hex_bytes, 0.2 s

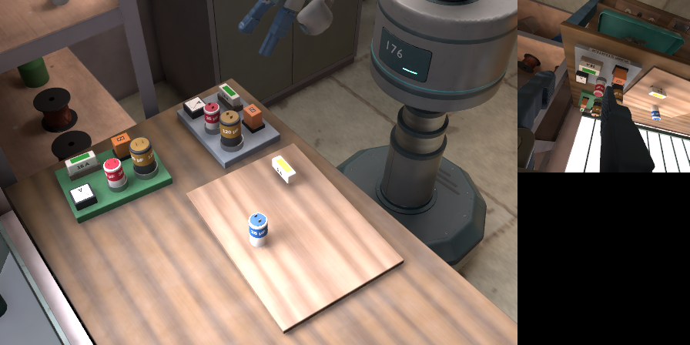R -10 772 1066, -46 82 -33, 58 0 -81, 72. Camera 944, -2 74 67, 100 3 0

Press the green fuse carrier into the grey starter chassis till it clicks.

done
